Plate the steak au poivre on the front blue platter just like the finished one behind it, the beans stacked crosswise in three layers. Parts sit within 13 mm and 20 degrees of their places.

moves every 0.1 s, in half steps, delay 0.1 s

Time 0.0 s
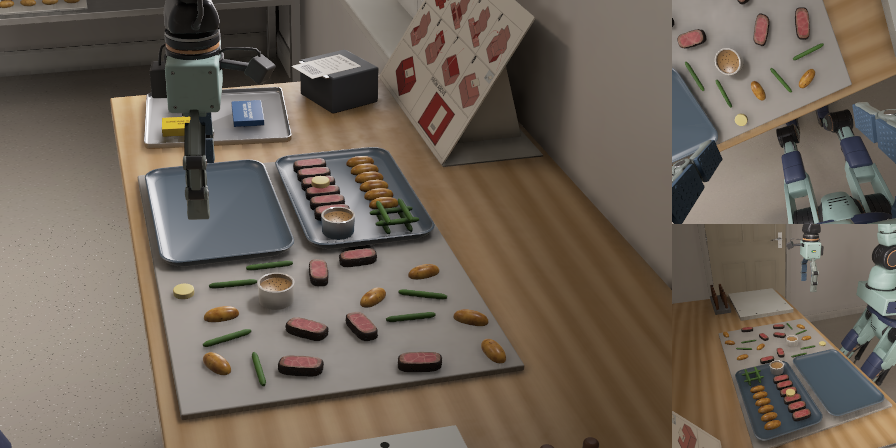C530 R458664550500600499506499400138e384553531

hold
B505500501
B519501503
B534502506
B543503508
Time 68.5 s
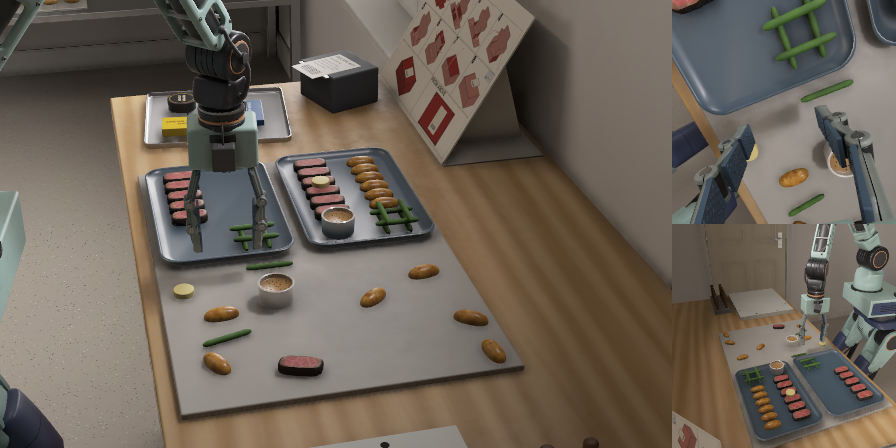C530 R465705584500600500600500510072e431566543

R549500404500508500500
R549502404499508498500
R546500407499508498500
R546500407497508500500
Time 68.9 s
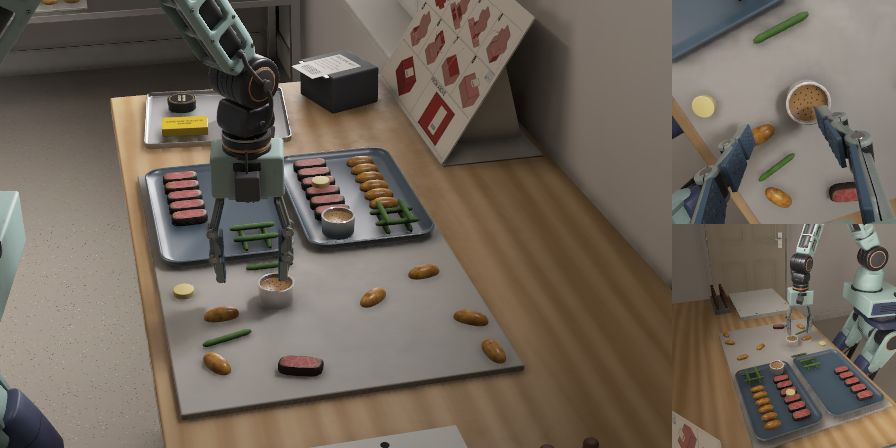C530 R474705566500600501600500505072e432566532

R548500406498508501500
R548502406500508500500
R548504406499510498500
R543510412499510498500
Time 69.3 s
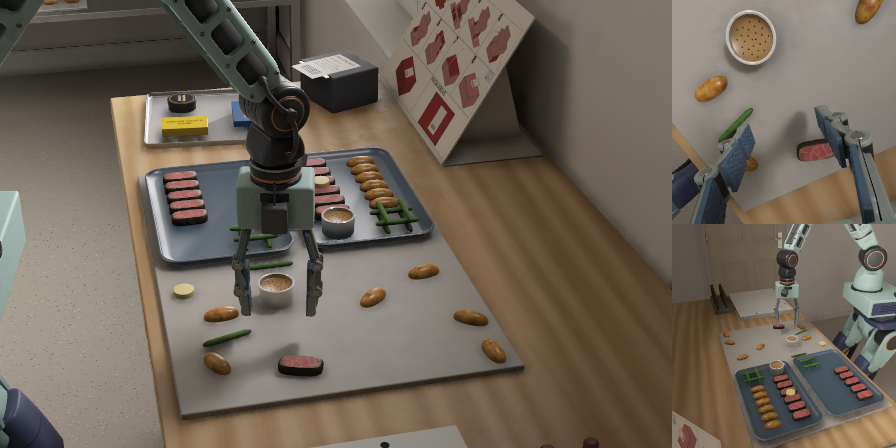C530 R484705546500600500600500498072e434568521

R536522430
R527530450499504498500
R513522477
R503508495499502498500
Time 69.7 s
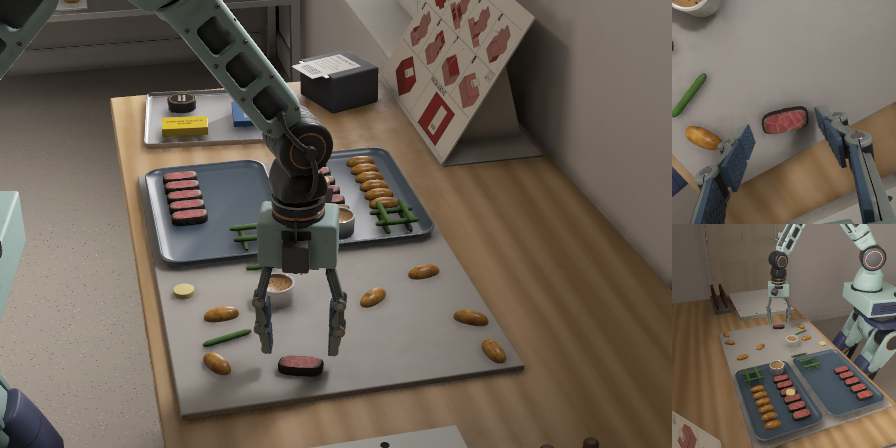C530 R489710535500600500600500495072e438572516

R500500500
hold
R500500500
R498512501
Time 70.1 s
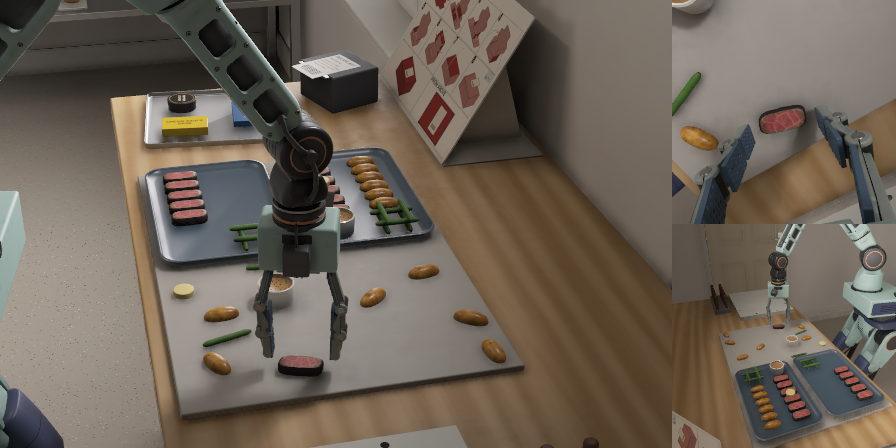C530 R489710535501600500600499494072e438572516

R496522501
R496524501
R498518501
R500512500
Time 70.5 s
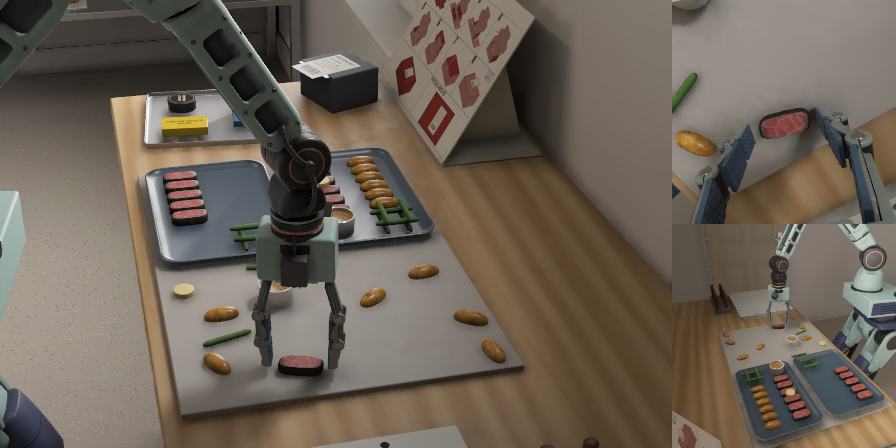C530 R489715535501600500600499494072e441574517

R500506500
R500502500
hold
R500500500498500501482
hold
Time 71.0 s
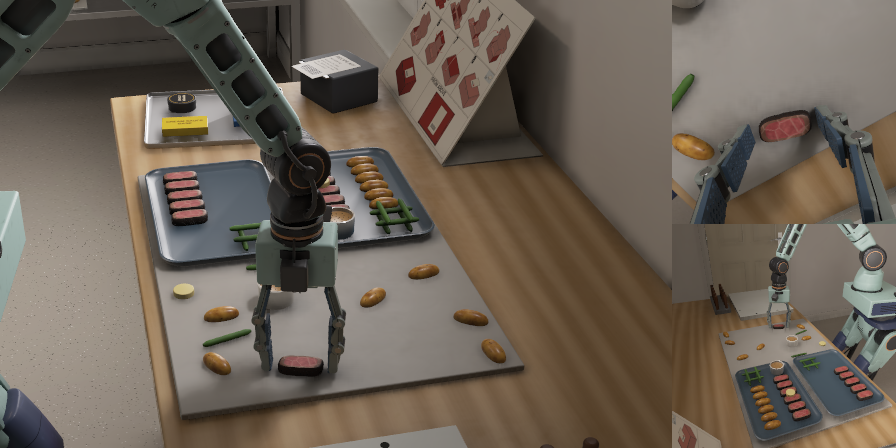C530 R489715535501600500600499494072e441574517

hold
hold
hold
hold
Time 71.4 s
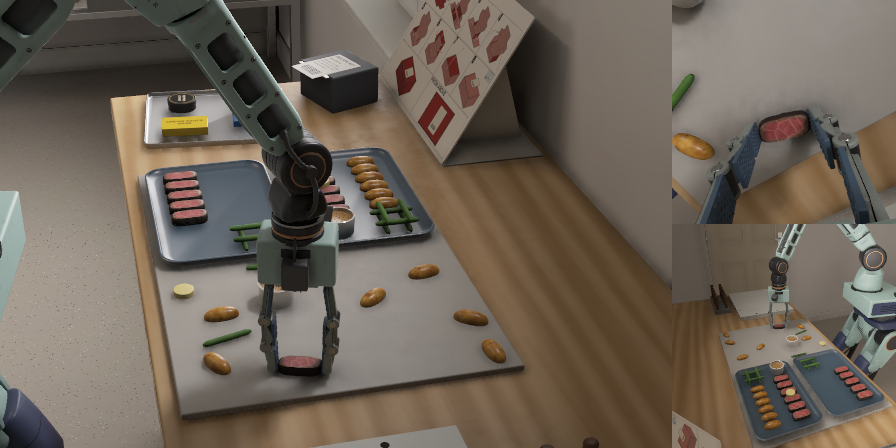C530 R489715535500600499600500494056e441574517

hold
hold
R500480503
R496456508502498499500
R484446531502494499500
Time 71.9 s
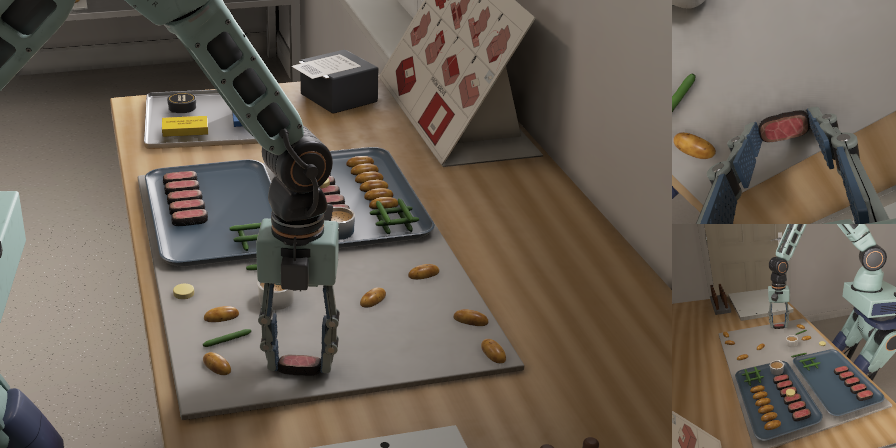C530 R489713535500600499600500494056e438572517

R468450559501492502500
R458468582500492503500
R453486591498492501500
R449496597500490500500
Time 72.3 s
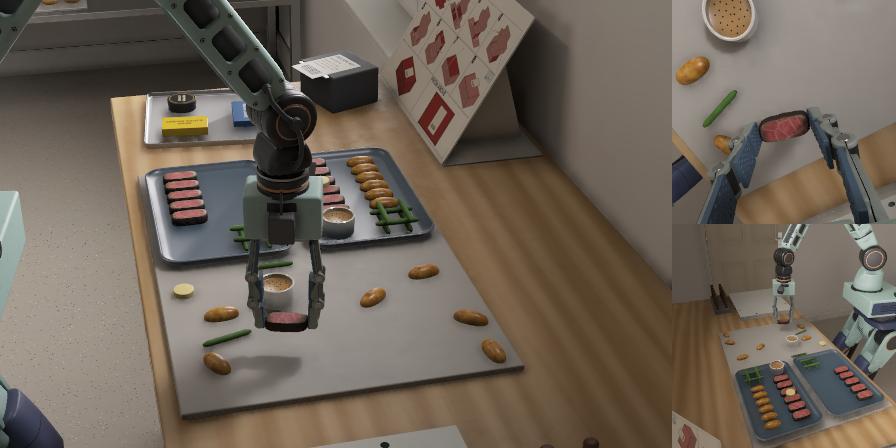C530 R482704548500600500600500500056e432566525

R448498598500490500500
R449500597501490502500
R449500597501492502500
R452500597501492502500
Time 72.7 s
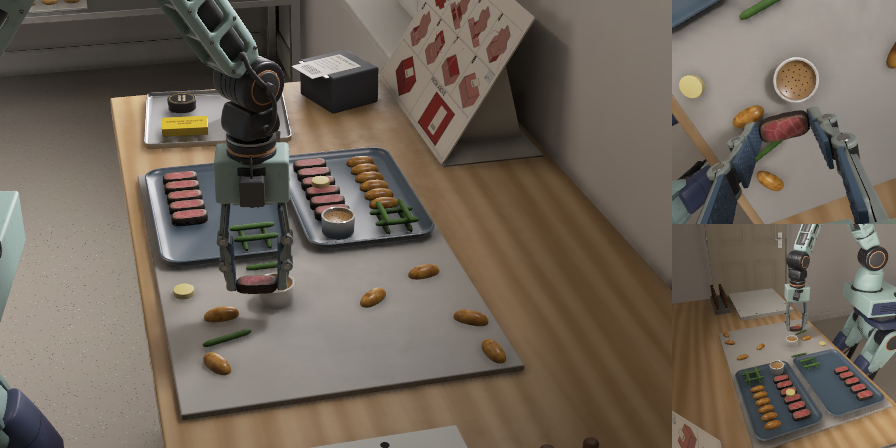C530 R471704570500600499600500507056e430565536

R451500596500490500500e500504541
R451500596502490499500e500506541
R449500597503492500500e497508548
R450500594501492502500
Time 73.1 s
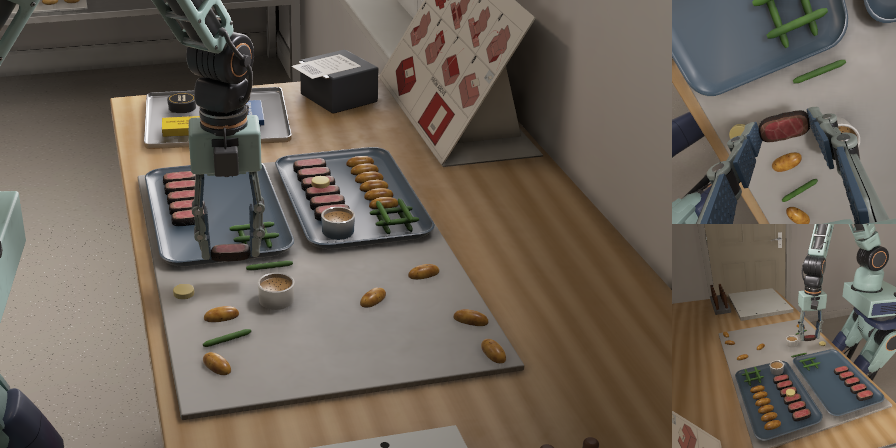C530 R460703591501600499599499514056e429566546

R450502594501490502500
R451502596501490502500
R451506593500492500500
R459512576500492500500
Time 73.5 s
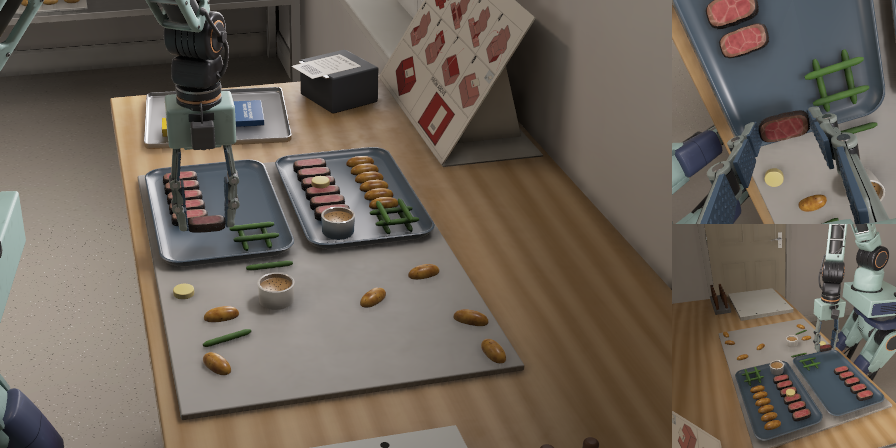C530 R448704614500600499598500521056e429569559

R468518556
R485514530503496500500
R496506511503498500500
hold
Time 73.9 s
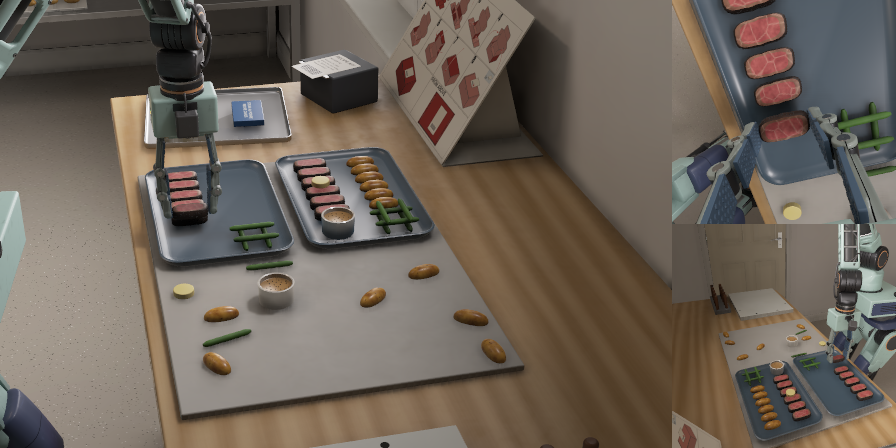C530 R444707622500600500597500524056e429572565

hold
R502514496
R503530495
R502532496
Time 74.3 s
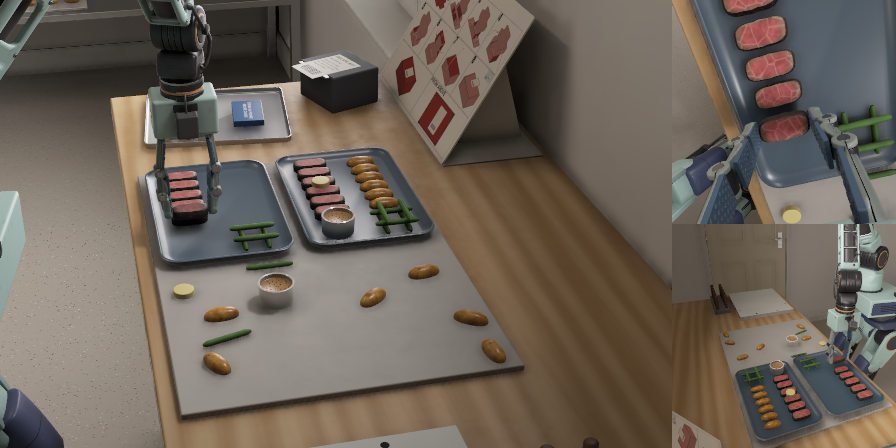C530 R444709621500600500597500524056e431574566

R500524500
R500516500
R500510500500500500510
hold
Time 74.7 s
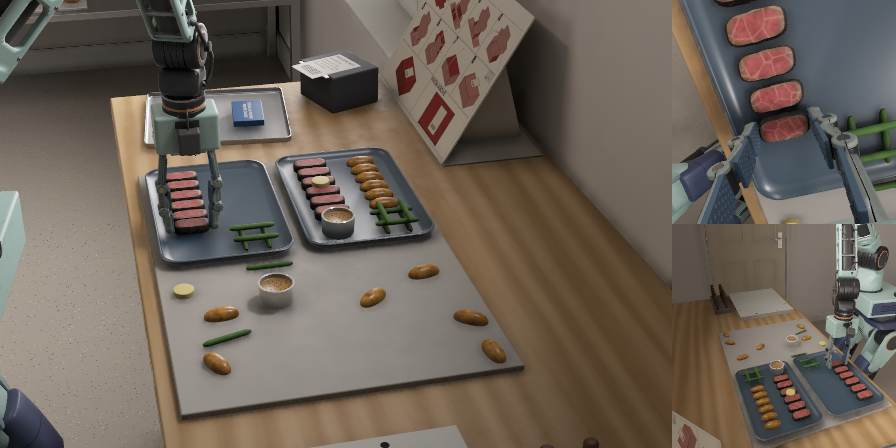C530 R444714621500600500597500524056e432576567

hold
hold
hold
hold
R500478497
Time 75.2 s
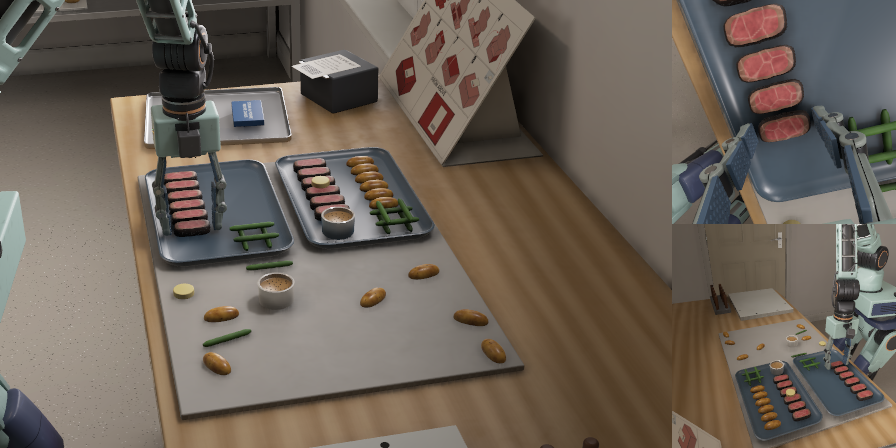C530 R444714621500600500597500524066e432576568

R500458490500502500500
R502460458500506500500
R505478419500510500478
R506490395500512500500
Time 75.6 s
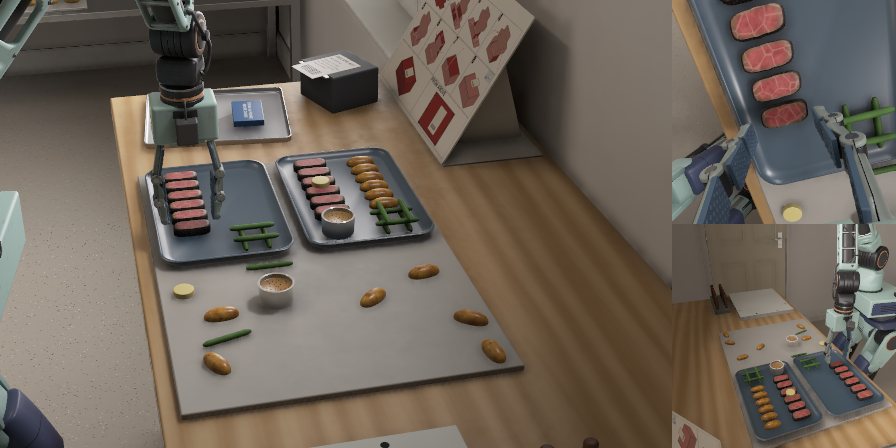C530 R445707614500600500598500521066e428569559

R505496391500512500500
R505500394500512500500
R505504394498514501500
R503512411498512501500
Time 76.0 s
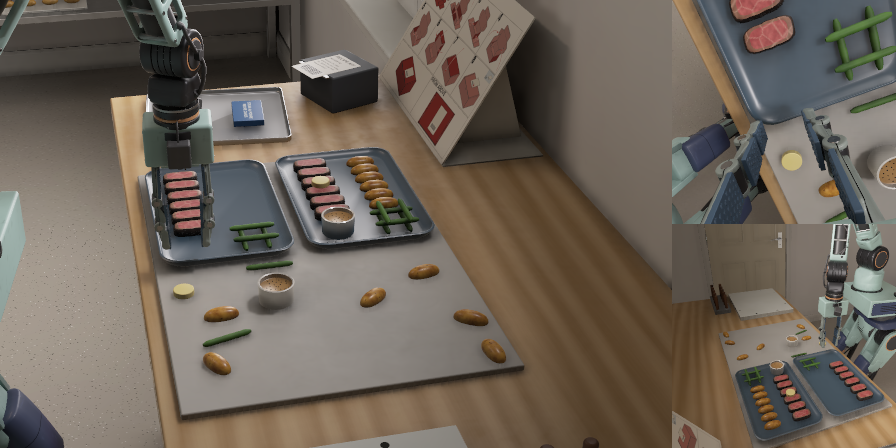C530 R445706591500600501599499512044e424562547

R503518433498508501500
R504512463
R501504489
hold
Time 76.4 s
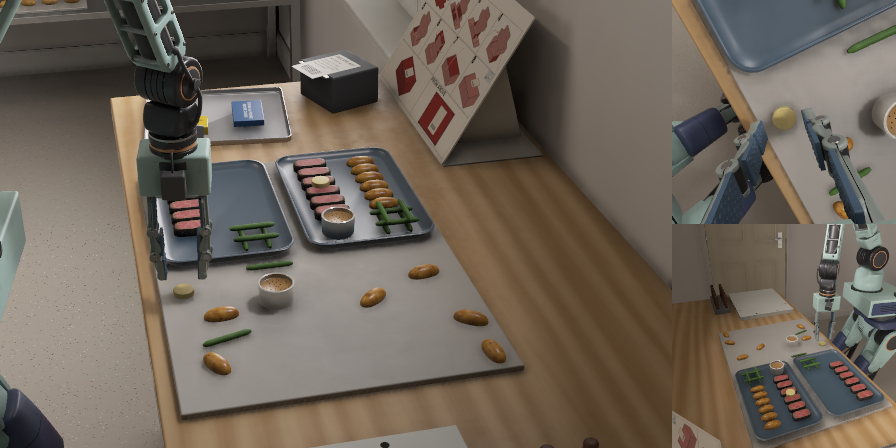C530 R446709579500600501600500507044e424562543

hold
R500514500
R497530500
R497532500
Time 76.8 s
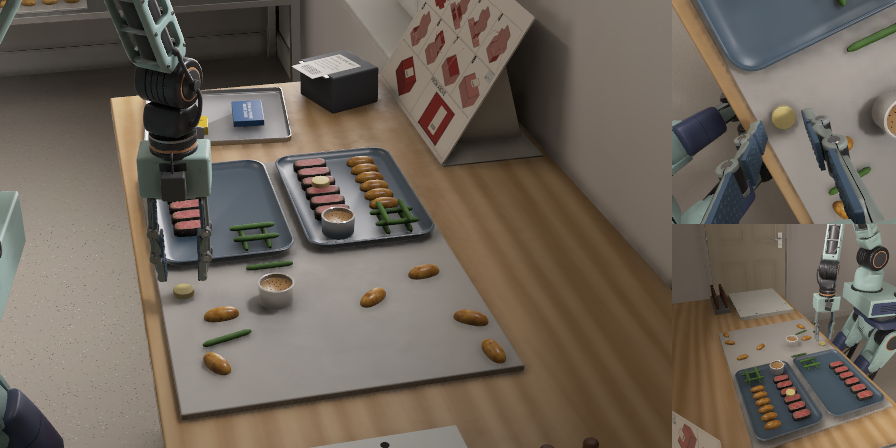C530 R446711579500600500600500507044e426564546

R500524500499500498500
R500514500
R500508500
R500504500
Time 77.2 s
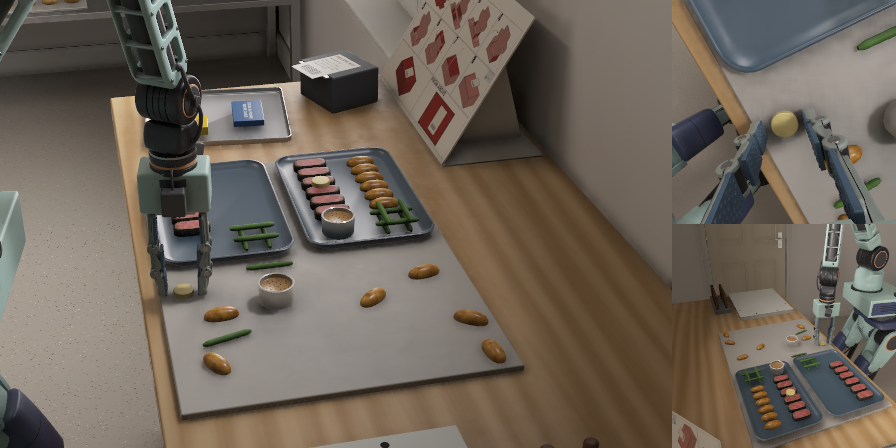C530 R446716579500600500600500507044e428566549

hold
hold
R500500500500500500484
hold
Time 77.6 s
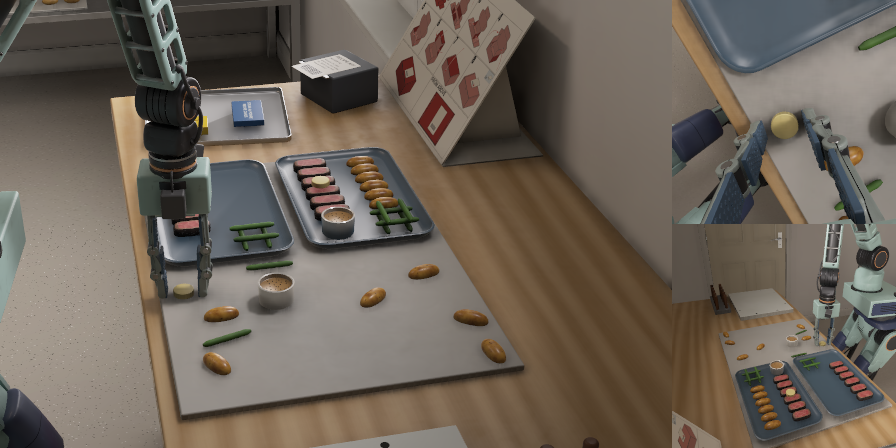C530 R446716579500600500600500507044e428566549

hold
hold
hold
hold
hold
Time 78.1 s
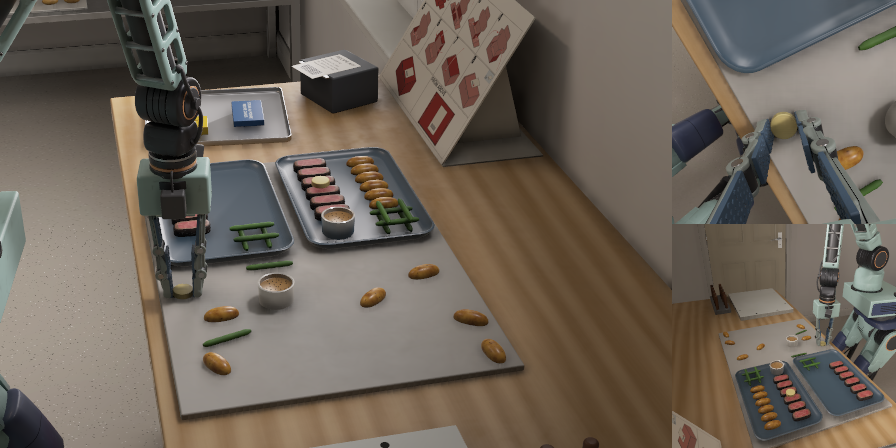C530 R446716579500600500600500507028e428566549

hold
R500478503
R499458511
R496454539
R492464570
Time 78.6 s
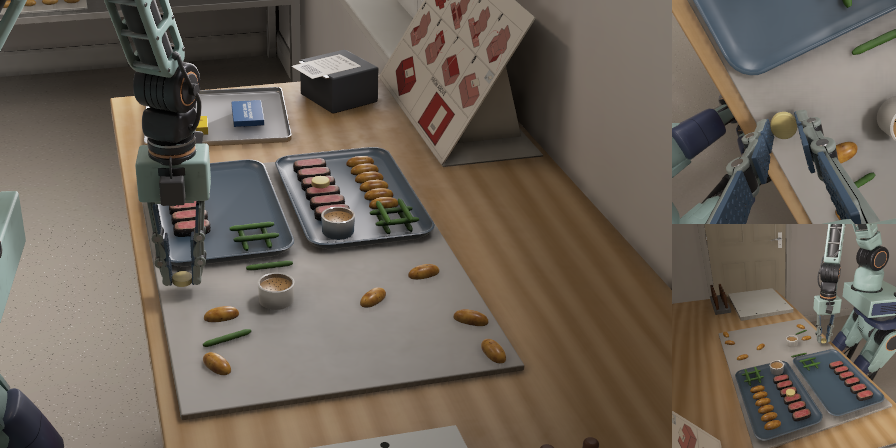C530 R445709583501600500600499507028e424563547

R488478594
R488490604
R487498605
R488500604
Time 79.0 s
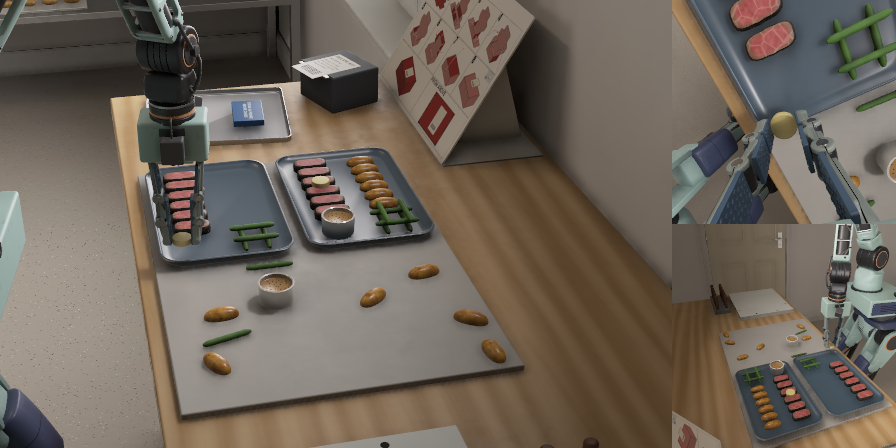C530 R443706607500600499600500507028e424566556

R488500607
R488502607
R490502606
R489500601
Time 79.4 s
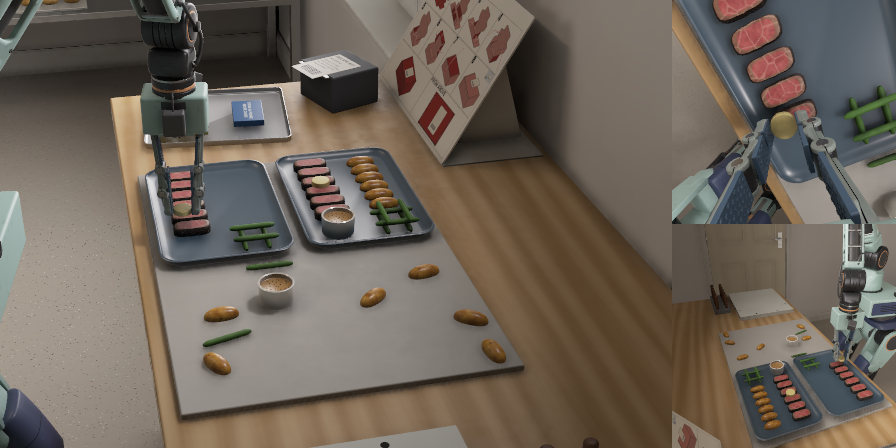C530 R441706627500600499600500507028e426573569

R490500590
R492500570
R497500538
hold
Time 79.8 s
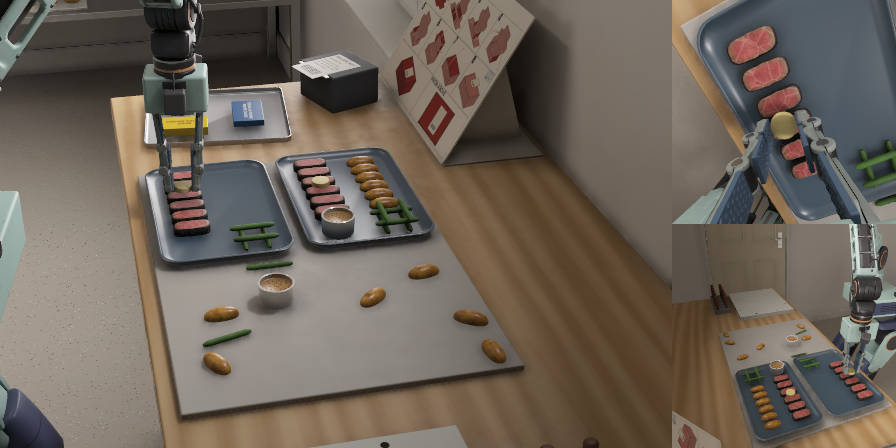C530 R439706642500600499600500507028e427579578

hold
hold
hold
R502510499
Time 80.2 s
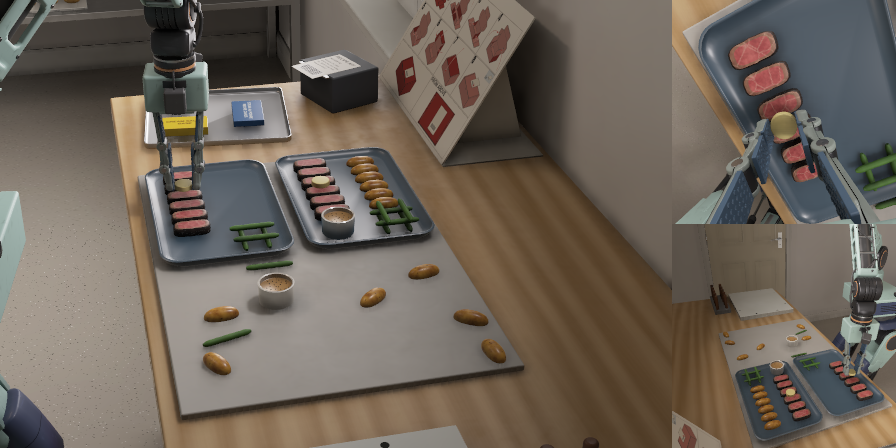C530 R439706642500600500600500507028e427578578

R503520498
R503522498
R502518499
R500512500
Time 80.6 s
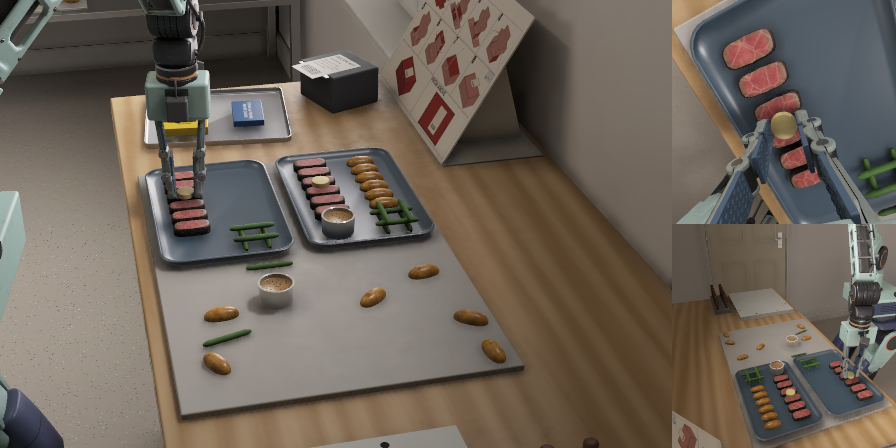C530 R440710641500600500600500507028e428580579

R498506501501500502510
hold
hold
hold
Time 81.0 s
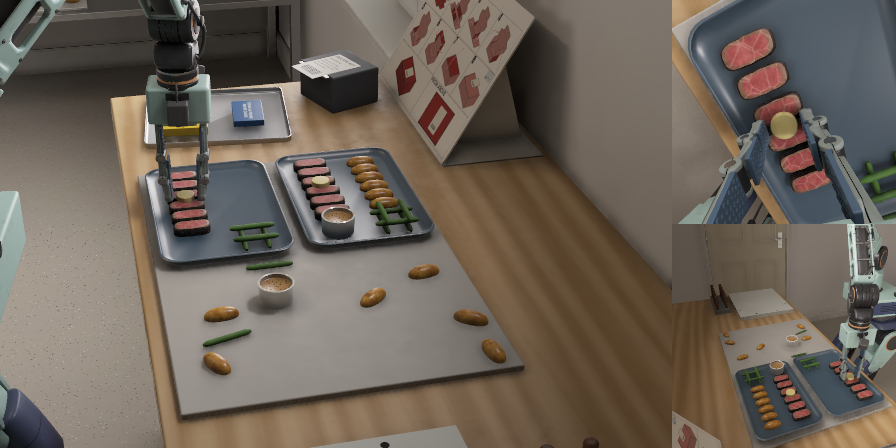C530 R439711642500600500600500507039e428581579

hold
hold
R502482493500504500500
R507466479500510500500
R516468446500520500500
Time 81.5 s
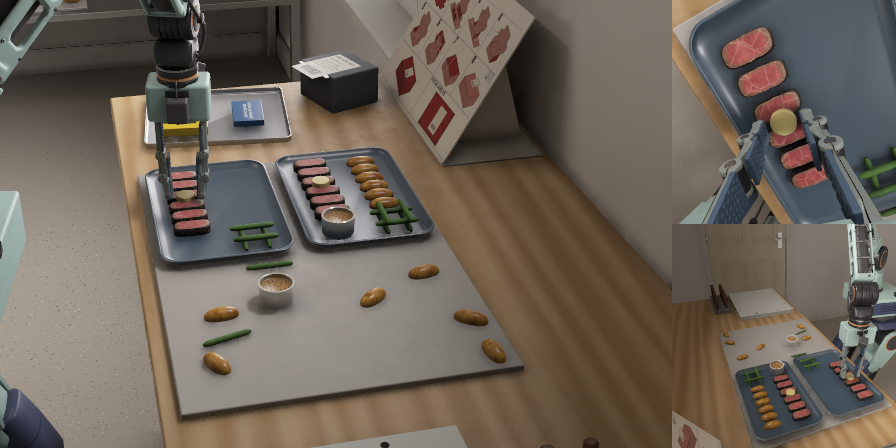C530 R440706638500600500600500502039e427578577

R525482413500530500485
R530494394500536500500
R532498390500538500500
R532500390498540501500
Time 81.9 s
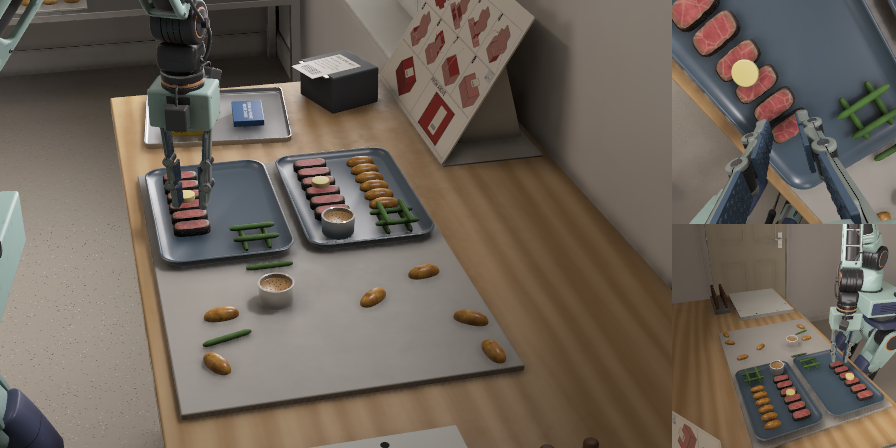C530 R447705615500600501597500475024e425569564

R531500391498538501500
R531500391497538500500
R531498388497538500500
R531498388500538500500
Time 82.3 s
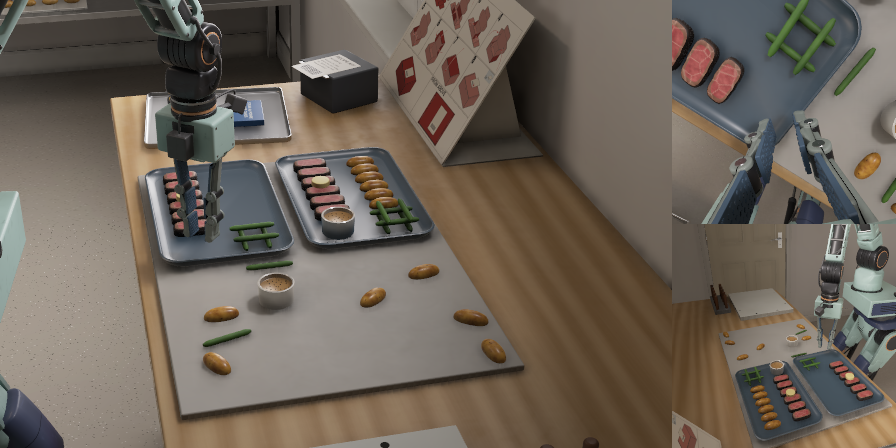C530 R453705592500600500586500448024e423564553

R531500391500538500500
R531500391497538500500
R530500394497538500500
R529504389498538501500
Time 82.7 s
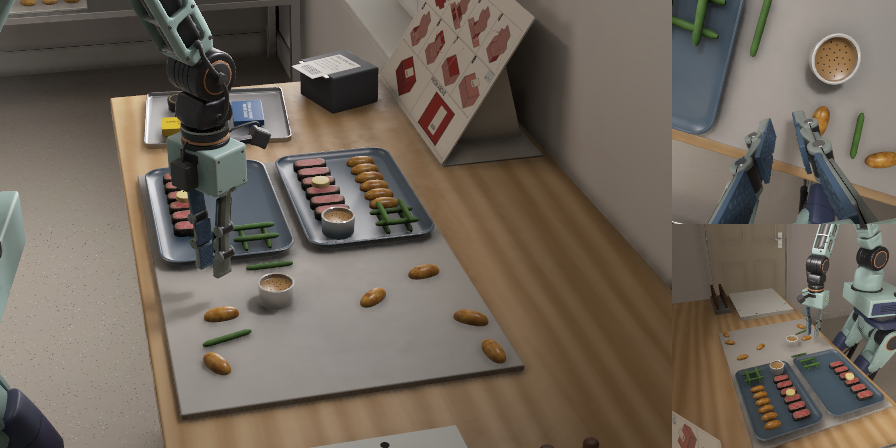C530 R459705571500600500569500428024e422561542

R530508394500536500500
R524518412499532498500
R517526435497526500500
R511520468497514500500
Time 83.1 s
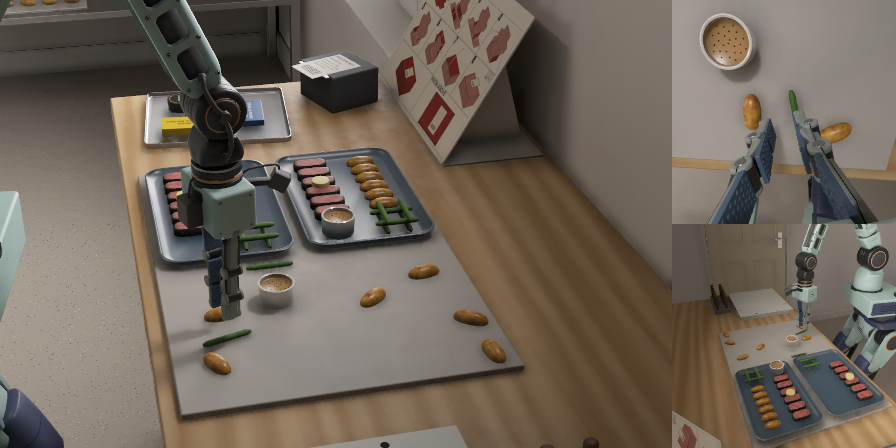C530 R464709552500600501550501414024e425562535

R504508489
hold
hold
R497514502
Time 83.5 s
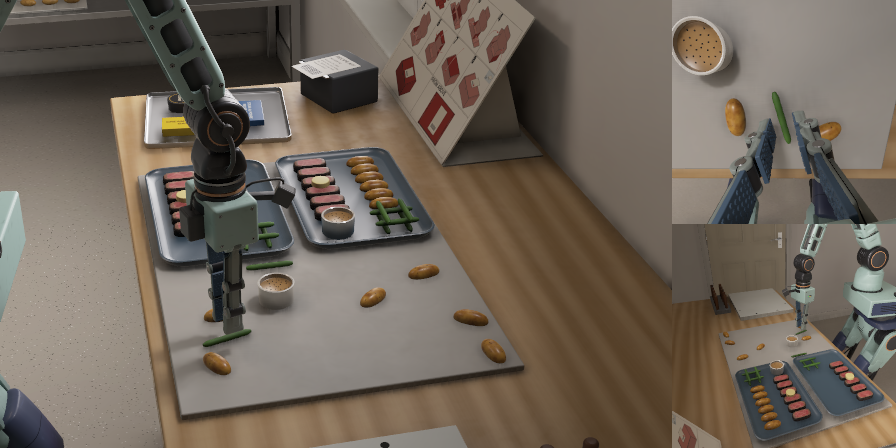C530 R464710550500600500549500413024e426562536

R494528505
R494530502
R497524500
R500516500
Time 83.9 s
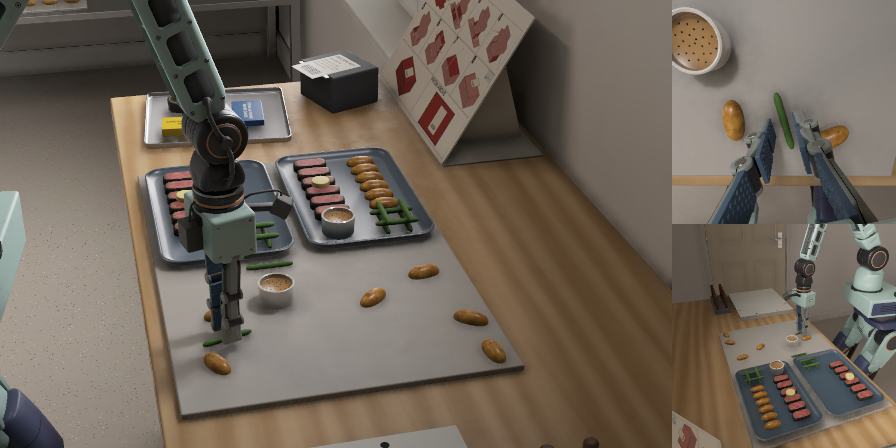C530 R463715551500600500549500413024e431565538

R501510502
hold
hold
R499500498500500500485
hold
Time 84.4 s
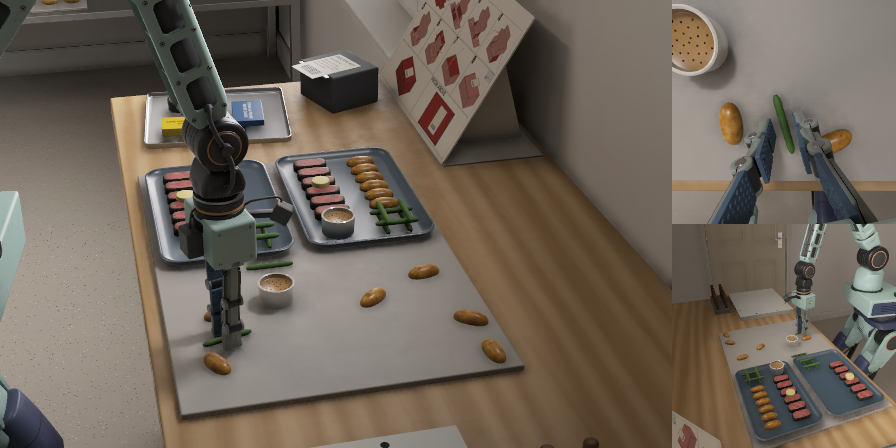C530 R463717551500600500549500413024e432566538

R500500500
hold
hold
hold
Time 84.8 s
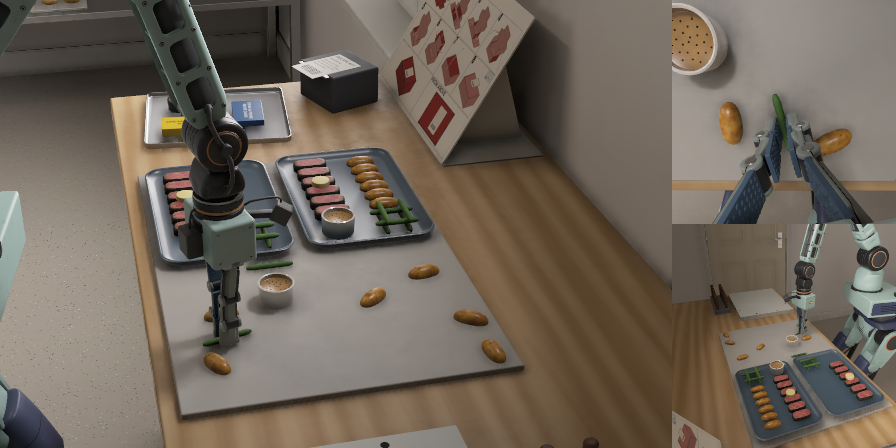C530 R463717551500600500549500413009e432566538

R500480500500498500500
R500460503500496500500
R502450516500486500500
R505456532500474500500
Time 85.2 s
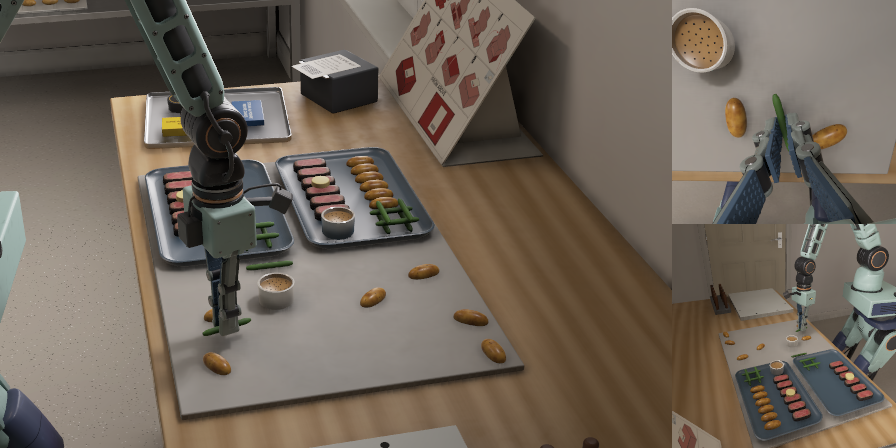C530 R463710552500600500553500415009e426562536

R509470549500466500500e488492497
R507482561501464502500
R510492567501464502500
R508496568500464500500
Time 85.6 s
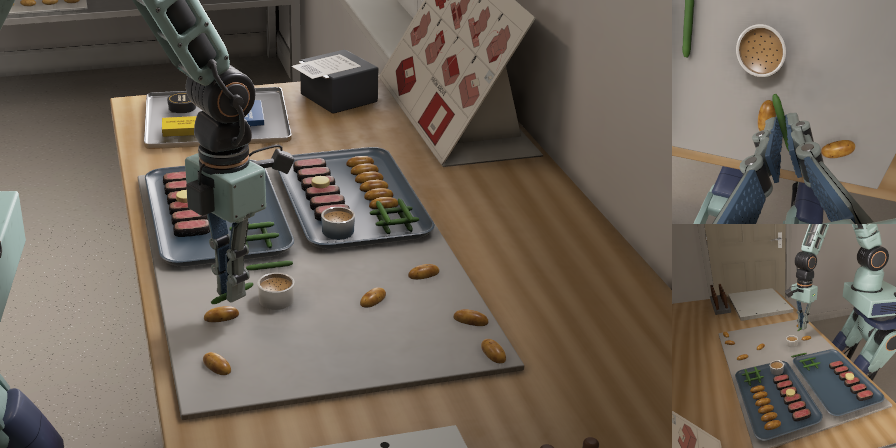C530 R465705564500600500573500432009e425562538

R508500568500464500500
R508500568500464500500
R508500568502464499500
R510500567503464500500
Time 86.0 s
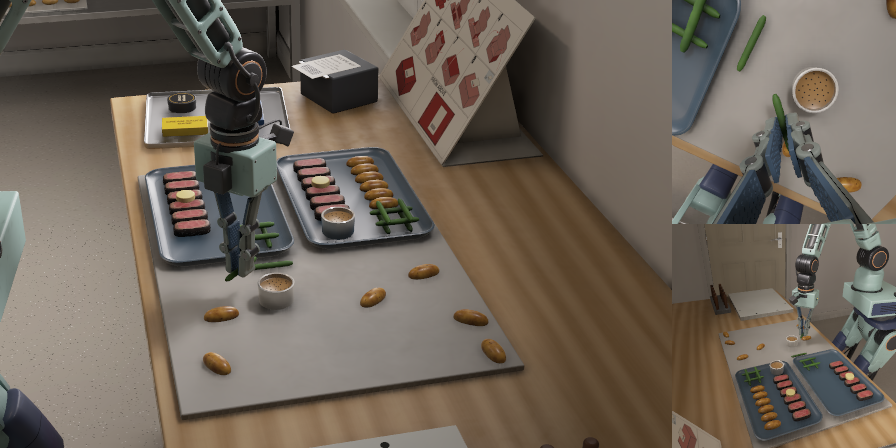C530 R467705579500600500589500454009e429565543

R510500567503464500500
R510502567500464500500
R507500566500464500500
R507500566502464499500
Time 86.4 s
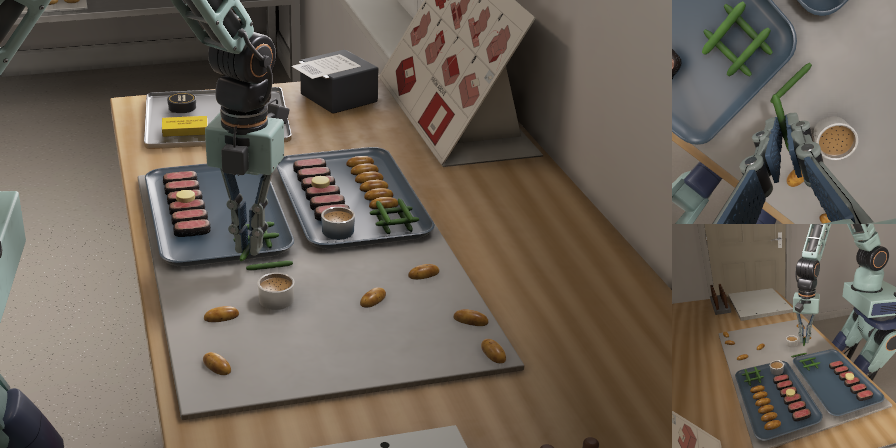C530 R469705593500600500598500480009e434569548

R508500565502464499500
R510500567502464499500
R510502567500466500500
R507502563500466500500
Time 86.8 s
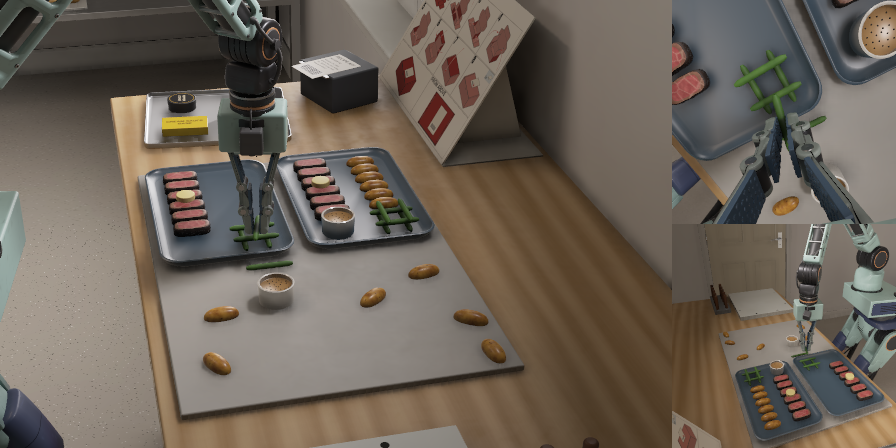C530 R471705610500600500600500510009e439575554

R507504553502470499500
R505504542502476499500
R503502523
hold
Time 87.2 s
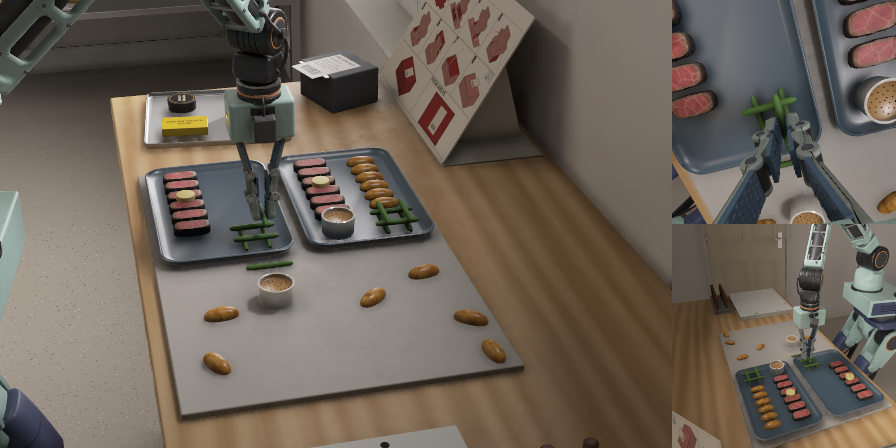C530 R473705617500600500597500524009e441579558

hold
hold
R502504506
R502506512
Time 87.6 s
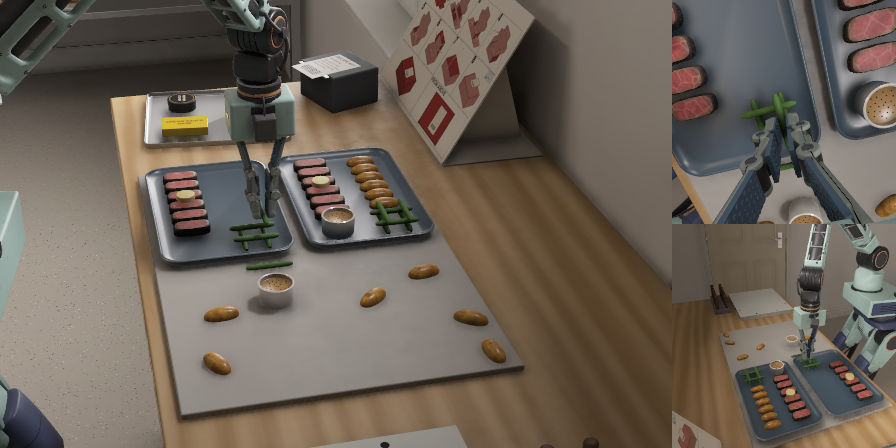C530 R473706618500600500597500523009e441579558

R502512509
R501518502500498500500
R499520498
R500516500500500500500
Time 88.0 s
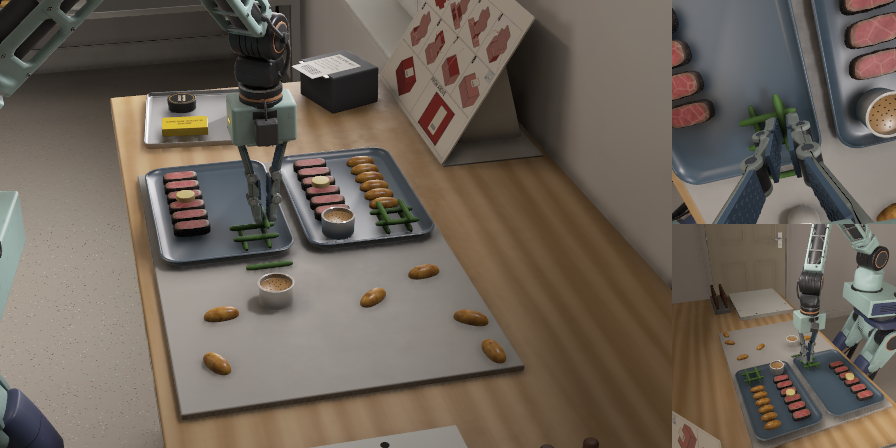C530 R473709618500600500597500524009e443582560

R500510500
R500506500500500500509
hold
hold
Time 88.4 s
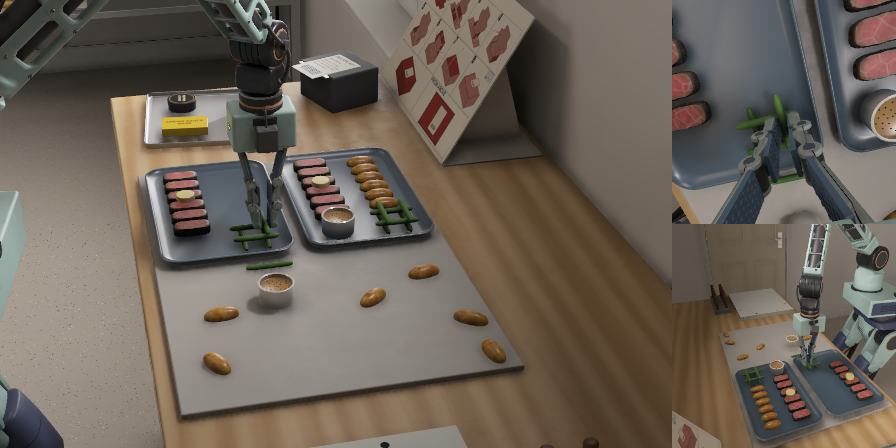C530 R473710618500600500597500524018e443582560

R500500500
hold
hold
R498480494
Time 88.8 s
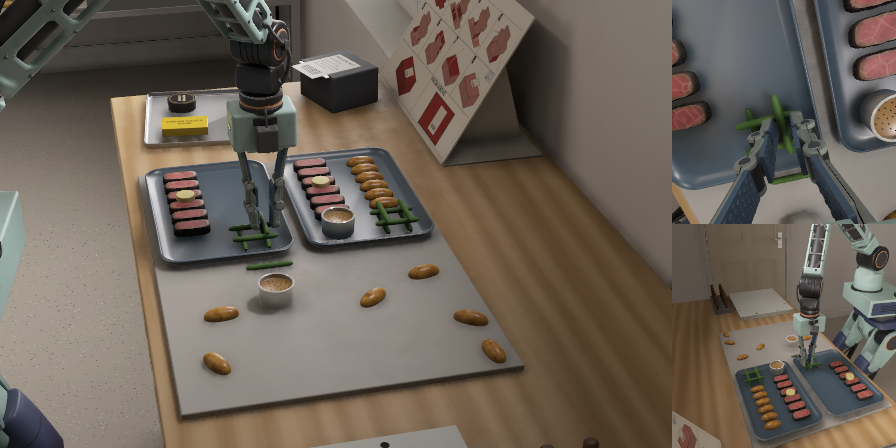C530 R473710618500600500597500524018e443582560

R496464483
R490468452500498500500
R483484418500496500540
R480494401500496500540
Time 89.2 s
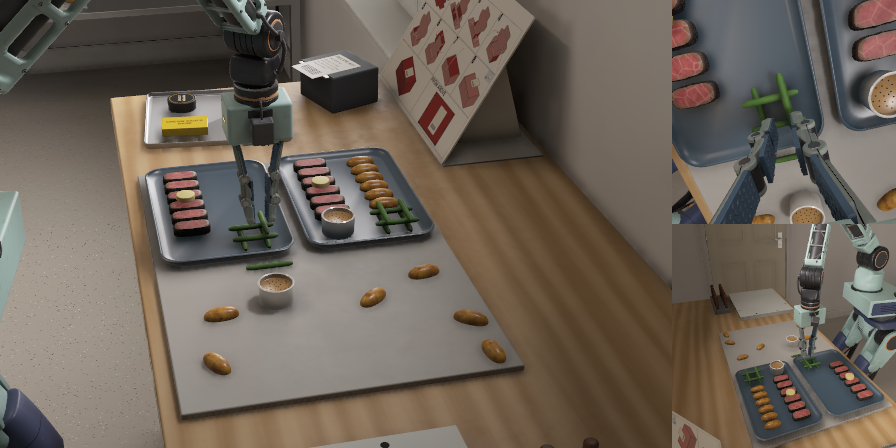C530 R471705608500600500597500526020e439575553

R478496395500496500540
R478498395498496501534
R478500395498496501500
R476502393498494501500
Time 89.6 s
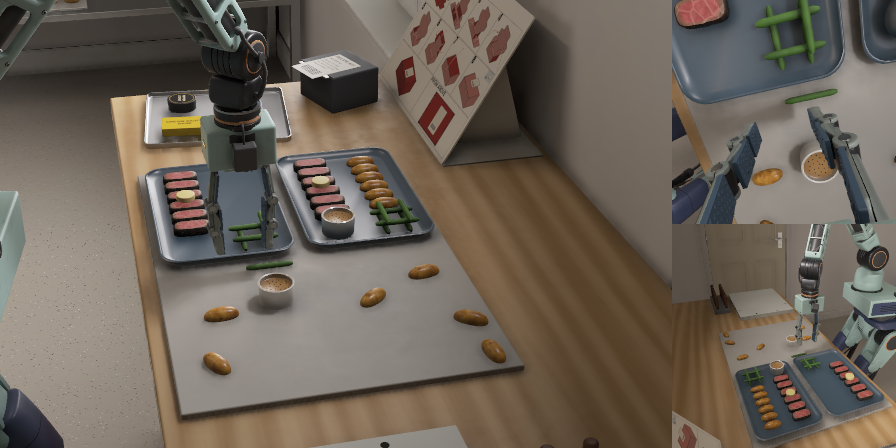C530 R466704586500600500596499529064e433567540

R478502395
R481502413500496500500
R486506432
R491504463498498501500
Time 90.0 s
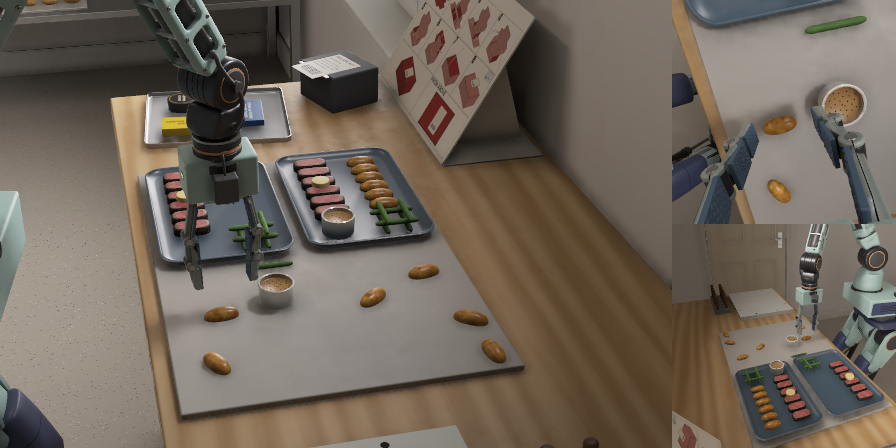C530 R461705566501600501595499532064e427563531

R497502490
hold
hold
R500526500
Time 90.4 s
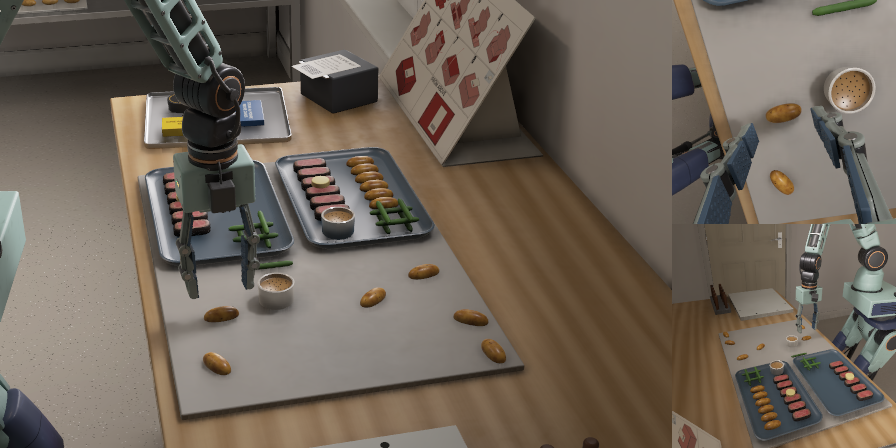C530 R461705565500600500595500532064e427563530

R499550498500502500500
R500552500
R500534500
R500520500499500498500
